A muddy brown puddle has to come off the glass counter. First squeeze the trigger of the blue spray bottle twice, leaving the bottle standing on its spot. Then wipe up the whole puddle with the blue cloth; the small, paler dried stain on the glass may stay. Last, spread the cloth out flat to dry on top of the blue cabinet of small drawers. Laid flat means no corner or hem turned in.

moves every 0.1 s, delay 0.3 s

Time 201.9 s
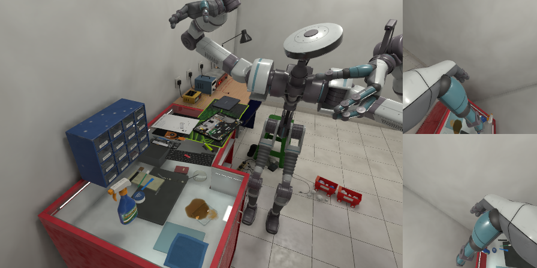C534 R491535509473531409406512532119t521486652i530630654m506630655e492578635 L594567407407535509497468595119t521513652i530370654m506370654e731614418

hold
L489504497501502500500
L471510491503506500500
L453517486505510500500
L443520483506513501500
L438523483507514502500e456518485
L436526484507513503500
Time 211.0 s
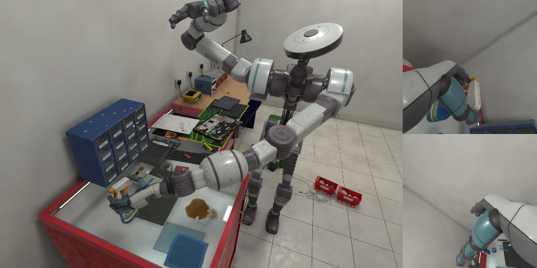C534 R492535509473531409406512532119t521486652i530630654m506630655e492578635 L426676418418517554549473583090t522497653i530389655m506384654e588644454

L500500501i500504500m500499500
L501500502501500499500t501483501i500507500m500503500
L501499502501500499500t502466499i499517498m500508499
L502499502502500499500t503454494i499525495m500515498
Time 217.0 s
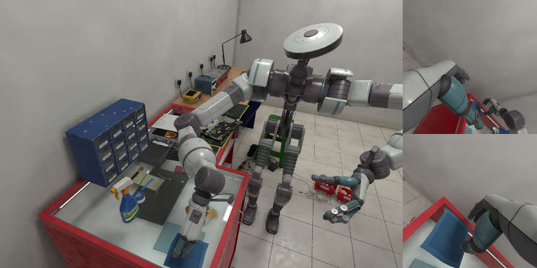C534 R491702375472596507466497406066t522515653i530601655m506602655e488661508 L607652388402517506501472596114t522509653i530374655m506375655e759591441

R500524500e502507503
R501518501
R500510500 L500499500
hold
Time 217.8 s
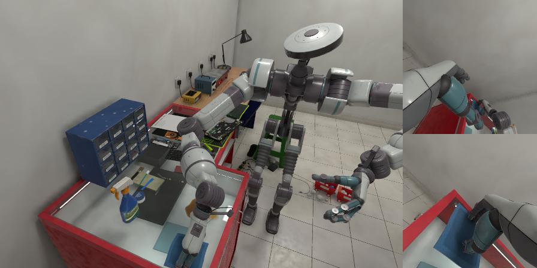C534 R492718374472596506466496406066t519515653i529601654m506602655e492668508 L608652388402517506501472596114t522509653i530374655m506375655e759591440

R499504511
R498502520t504500500
R498502530t504498500
R498502536t503498501 L499500501
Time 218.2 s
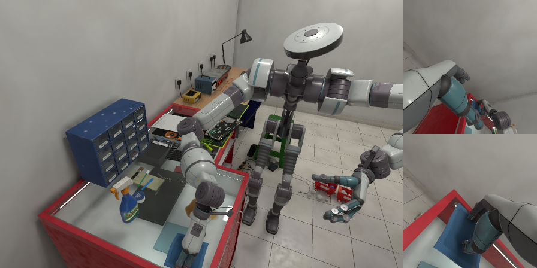C534 R492718374472596506466496406065t520516653i530602654m506602655e491668508 L608652388402517506501472596114t522509653i530374655m506375655e759591440

R499502539e482500533
R498502538e483498533
R499503538t501498500e484498533
R500503538e486498533
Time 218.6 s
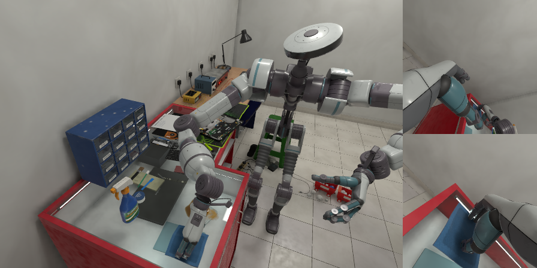C534 R492717386471596506467496406066t522516653i530601654m506602655e486669518 L607652388402517506501472596114t522509653i530374655m506375655e759591441

R504503538
R508503537
R512502536t501498500 L500500499
R513502536
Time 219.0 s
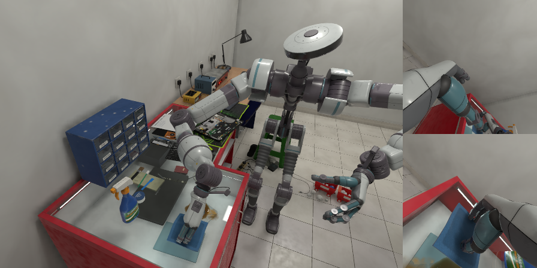C534 R492718400471596506467495406066t522515653i530601655m506602655e480668531 L607652388402517506501472596114t522509653i530374655m506375655e759591440

R514502536e492496526
R514502536t500498500e492495525
R514502536e493495524
R514502536e494496524
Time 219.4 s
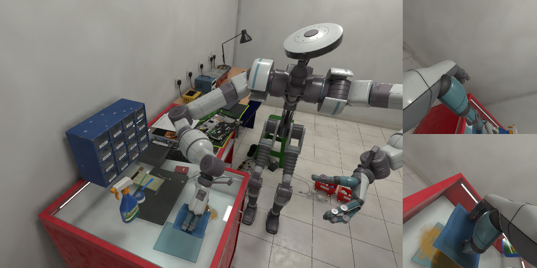C534 R496718414471596506466495406066t522515653i530601655m506602655e477668542 L607652388402517506501472596114t522509653i530374655m506375655e759591440

R514502535e495495524
R514502535
R515501536
R515501536
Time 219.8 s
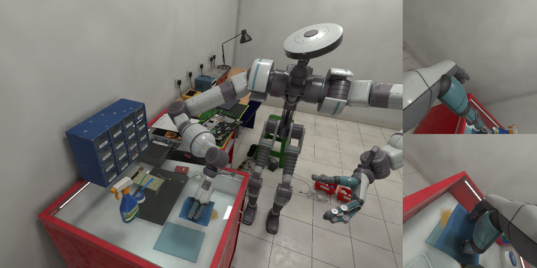C534 R502718428471595506466495406066t521515653i530601655m506602655e474666552 L607652388402517506501472596114t522509653i530374655m506375655e759591441

R514501536
R512501530
R504501511
R496502489e501501490
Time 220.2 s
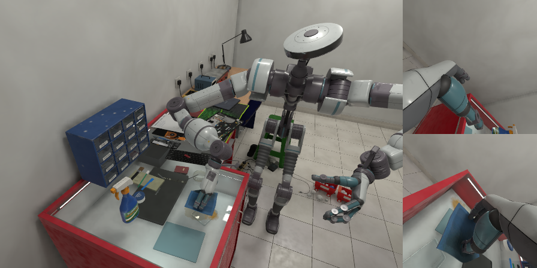C534 R508718442471596505467495406066t521515653i530601655m506602655e472664562 L607652388402517506501472596114t522509653i530374655m506375655e759591440

R489502473t501499501e502503480
R487501466t502501501e503505477
R486502465t502502501e505507476
R486501465t501503500i500498500m500499500e505506476 L500500500
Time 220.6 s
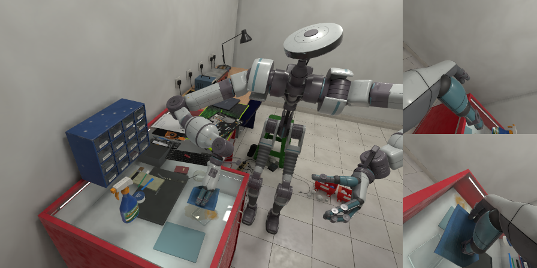C534 R509718444471595506466496406069t521512653i530600654m506602655e472663565 L607652388402517506501473596114t522509653i530374655m506375655e759591440

R485502466t501513499i500491499m500495499e506505477
R486502465t502525496i500485498m500492498e506505477
R485502465t502530495i500482497m500489498
R486502465t501519497i500488499m500490499
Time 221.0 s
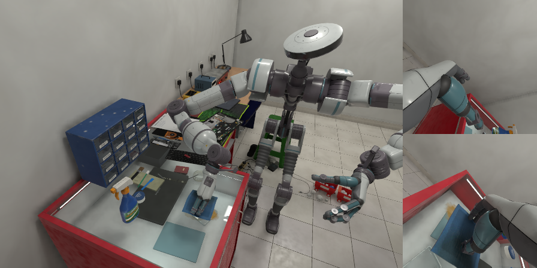C534 R504718430471596507466497406067t521512654i530599654m506601655e473665555 L607652388402517506501472596114t522509653i530374655m506375655e759591441

R486501465t500505500i500495500m500492500
R486500465t499496502i500500502m500495501
R486500466t499495502m500496501e507501475
R486501465t500496501e508500474
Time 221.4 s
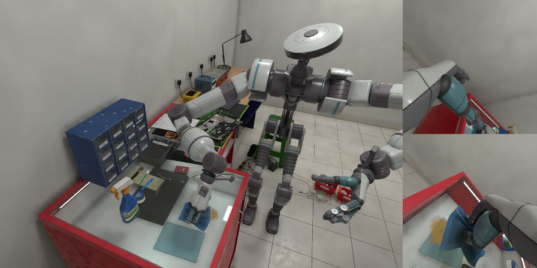C534 R498718416471596507466496406024t523540650i529579652m506589653e475667546 L607652388402517506501472596114t522509653i530374655m506375655e759591440

R486502466i500500501m500497501e509500474
R486502466e510501475
R488502471t500499501i500501501e509500477
R490502477
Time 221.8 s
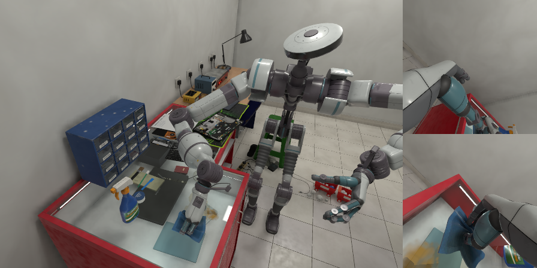C534 R492718403472596507466496406028t522534652i529579653m506584654e479668535 L607652388402517506501472596114t522509653i530374655m506375655e759591440

R494502487m500499500
hold
Ri501501501m500498500
hold
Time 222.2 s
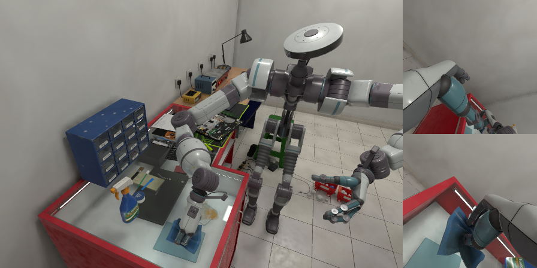C534 R488718392472596506466496406029t521532653i529578654m506583654e482667526 L607652388402517506501472596114t522509653i530374655m506375655e759591440

hold
Rt501506499i500497499m500498499
Rt501512498i500494499m500496499
Rt502518496i500490497m500494498
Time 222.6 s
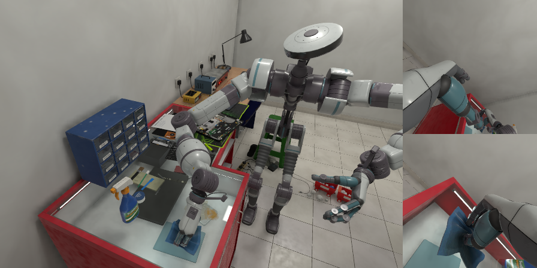C534 R488718391471596506466496406028t521532653i530578654m506581654e482668525 L607652388402517506501472596114t522509653i530374655m506375655e759591440

Rt501515496i500491497
Rt501511497i500493498m500495499
Ri500494499
hold
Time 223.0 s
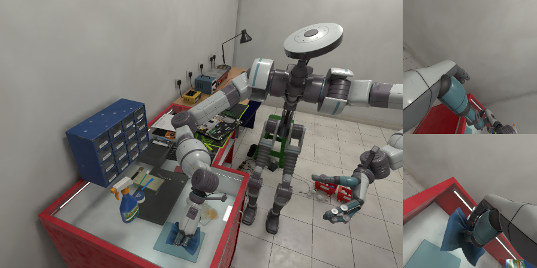C534 R488718391471596506466496406010t522543651i530572653m506576653e482668525 L607652388402517506501472596114t522509653i530374655m506375655e759591440

Rt500508498i500493498m500497500
Rt501509498
Ri499493498m500497500
Rt500510497i499492498
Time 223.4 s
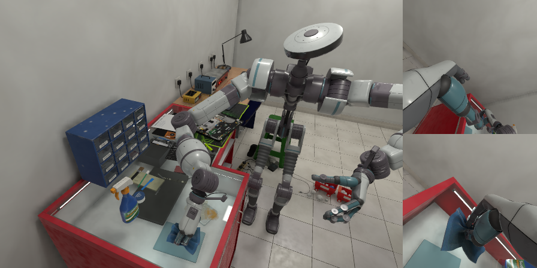C534 R488718391471596506466496406006t522545651i530570653m506573652e482668525 L607652388402517506501472596114t522509653i530374655m506375655e759591440

Ri499491498m500497499
Rt501511497m500497499
R500499501i500491497
R500489501i500491497
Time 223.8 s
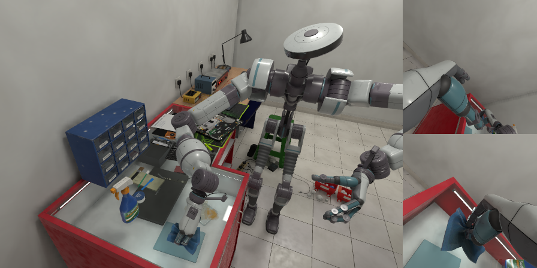C534 R488718391471596506466496406004t522546651i529570653m506571653e482668525 L607652388402517506501472596114t522509653i530374655m506375655e759591440

R500475501t501510497i500492497
R499460500t500506498i500493498m500499500
R499453501t500504499i500495499e493480496
R495449505t500502500i500496499m500500501e490477499
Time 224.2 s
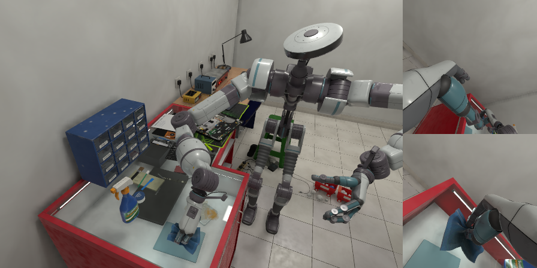C534 R488715391471596506466496406003t522546652i529569654m506570653e482667525 L607652388402517506501472596114t522509653i530374655m506375655e759591440

R490449510500501500500t500501500i500497499e488477506
R482453519t500501500i500498500
R475456525501501500500t500501500
R469461532501501500500t499500500
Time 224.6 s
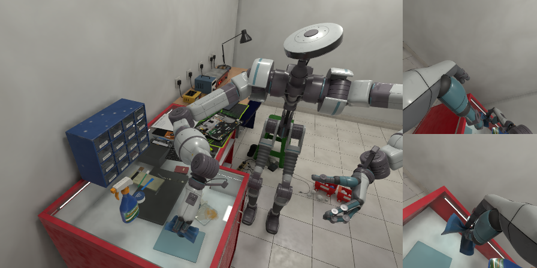C534 R486696393471596506466495406005t522545652i529569654m506570654e479660524 L607652388402517506501472596114t522509653i530374655m506375655e759591440

R467463534
R466465536t500501500
R465465536501501500500t500501500e485478536
R465465536501502500500i500499500e487477535
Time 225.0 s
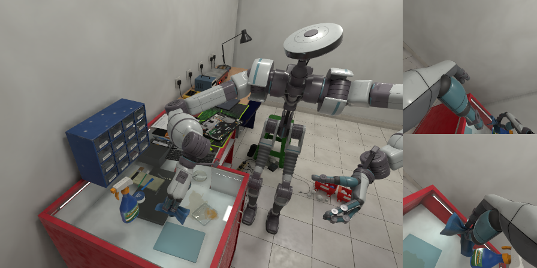C534 R477679403471596506465495406006t521543653i530569655m506570654e474652532 L607652388402517506501472596114t522509653i530374655m506375655e759591441

R465465536e489478534
R465466536e491480534
R464466536500501500500
R465465536
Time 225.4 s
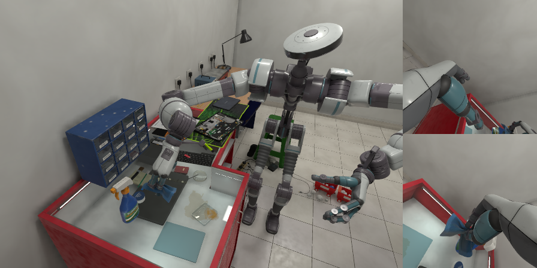C534 R463665418471595507464496407006t521543653i530569655m506570654e468644547 L607652388402517506501472596114t522509653i530374655m506375655e759591441

R466465536500502500500
R466465536
R465465536
R465465536501501499500
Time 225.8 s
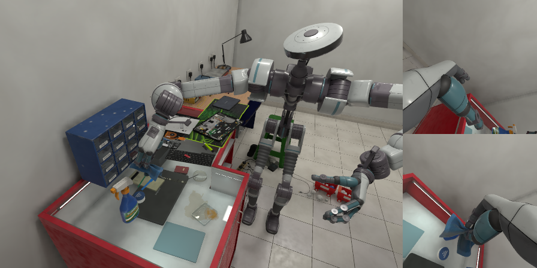C534 R449651433471595507463495407006t521543653i530569655m506570654e465636561 L607652388402517506501472596114t522509653i530374655m506375655e759591440

R465465536
R465467536500501500500e500483525
R464469536e501485525
R464471537500502500500e501485522
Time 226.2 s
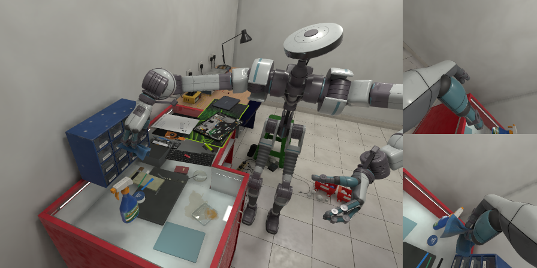C534 R436637448472596507462496408006t521543653i530569655m506570654e464630572 L607652388402517506501472596114t522509653i530374655m506375655e759591440

R463475538
R463479539501501500500
R462482540
R462488540
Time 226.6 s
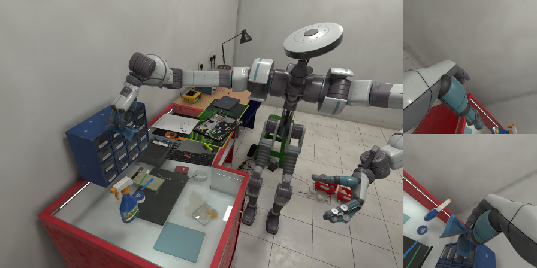C534 R421625462472596508460496408006t521543653i530569655m506570654e464624582 L607652388402517506501472596114t522509653i530374655m506375655e759591440

R462493540500501501500
R462498540
R462502540
R462505539
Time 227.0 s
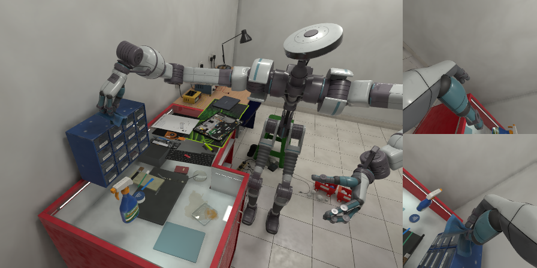C534 R406619479472596508460496408006t521543653i530569655m506570654e465620591 L607652388402517506501472596114t522509653i530374655m506375655e759591441

R463505538
R468505534
R476504526
R486502515
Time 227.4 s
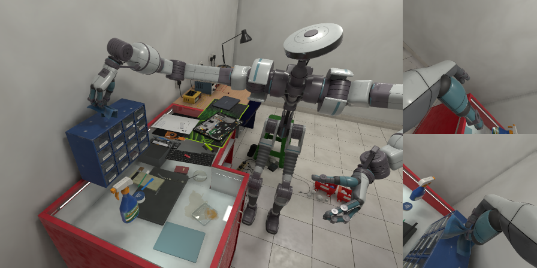C534 R391620494472596508460496409006t521543653i530569655m506570654e467618600 L607652388402517506501472596114t522509653i530374655m506375655e759591441

hold
hold
hold
hold
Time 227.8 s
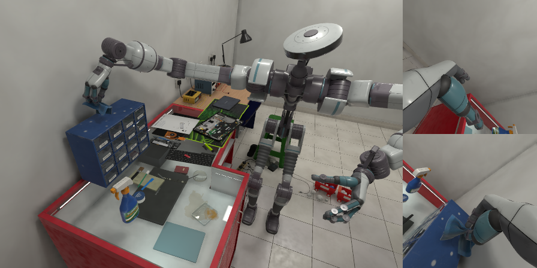C534 R383621504472596508460496408006t521543653i530569655m506570654e469616605 L607652388402517506501472596114t522509653i530374655m506375655e759591441

hold
hold
hold
hold
